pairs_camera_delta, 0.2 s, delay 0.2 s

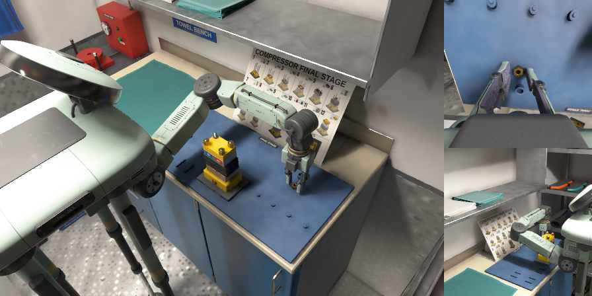R 237 110 1102, 8 71 70, -80 -38 47, 31. Base. Camera 912, -9 -71 -70

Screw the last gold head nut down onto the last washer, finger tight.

position x=+1 y=+5 z=+5 rotation rx=+0.0 ry=+0.1 rz=+0.0 | base forward=+0 left=+0 turn_left=+0.0
